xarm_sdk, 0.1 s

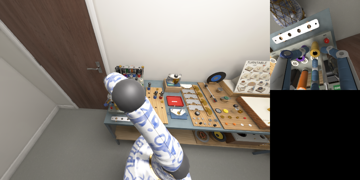R 418 332 991, 0 0 -100, 78 63 0, 38, tips 0 -27 146, 24 14 146, -23 14 146. Base. Head 3 48. Camera 19 155 1614, 67 4 -74, 5 -100 0
arm.set_servo_cartesian([417.9, 332.1, 990.9, 180.0, 0.2, 128.7])
arm.set_gripper_position(230)
arm.move_thumb(0.0, -27.3, 146.4)
arm.move_index(23.5, 13.6, 146.1)
arm.move_middle(-23.4, 13.8, 146.3)
base.move(0.0, 0.0, 0.0)
head.move(3.1, 48.0)

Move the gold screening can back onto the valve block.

arm.set_servo_cartesian([419.0, 332.4, 975.7, 179.9, 0.1, 128.7])
arm.move_thumb(0.0, -27.6, 146.1)
arm.move_index(23.9, 13.7, 146.2)
arm.move_middle(-23.5, 14.2, 146.4)
base.move(0.0, -0.1, 0.0)
